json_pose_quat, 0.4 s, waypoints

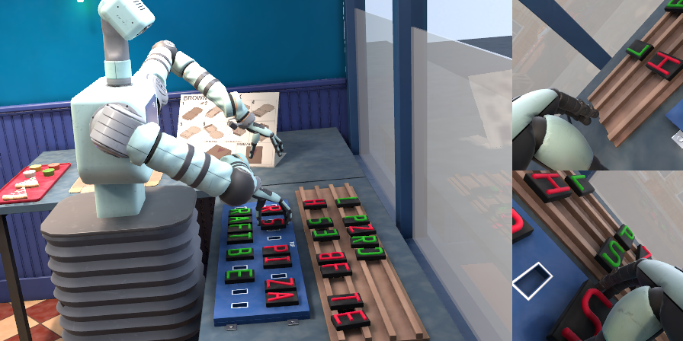R 378 116 41, -1 -1 -100, 100 0 -1, 67, tips 13 1 105, 17 80 106, 3 81 106. L 377 421 157, 1 0 -100, -100 0 -1, 81, tips 13 9 104, 18 -87 105, 3 -89 105. Base. Camera 349 -1604 743, 0 95 -30, 100 -2 -8
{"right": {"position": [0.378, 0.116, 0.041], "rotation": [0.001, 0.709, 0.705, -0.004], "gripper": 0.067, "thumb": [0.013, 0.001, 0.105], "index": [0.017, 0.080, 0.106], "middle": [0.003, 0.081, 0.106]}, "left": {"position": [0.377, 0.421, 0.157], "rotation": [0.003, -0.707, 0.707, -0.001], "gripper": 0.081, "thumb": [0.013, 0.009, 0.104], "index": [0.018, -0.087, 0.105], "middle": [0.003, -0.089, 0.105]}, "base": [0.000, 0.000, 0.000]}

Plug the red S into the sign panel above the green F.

{"right": {"position": [0.377, 0.116, 0.028], "rotation": [-0.003, 0.708, 0.706, 0.001], "gripper": 0.054, "thumb": [0.015, 0.043, 0.098], "index": [0.017, 0.049, 0.104], "middle": [0.003, 0.067, 0.105]}, "left": {"position": [0.377, 0.420, 0.157], "rotation": [0.003, -0.703, 0.711, -0.001], "index": [0.018, -0.088, 0.105], "middle": [0.004, -0.089, 0.105]}, "base": [-0.001, 0.000, 0.000]}
